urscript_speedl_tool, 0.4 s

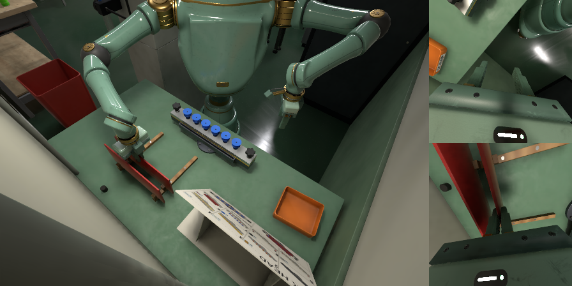R -267 687 422, 0 100 0, 62 0 79, 6. L 280 625 566, 0 100 0, 13 0 99, 56. Base. Camera 1657, 2 81 58, 100 -2 0

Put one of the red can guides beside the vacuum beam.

speedl(in_tool([-0.001, 0.000, -0.099, 0.00, 0.00, 0.00]), a=5) # right
rq_move(255) # right
speedl(in_tool([0.000, 0.000, 0.000, 0.00, 0.00, 0.00]), a=5) # left
rq_move(126) # left
set_base([0.000, 0.000, 0.000])
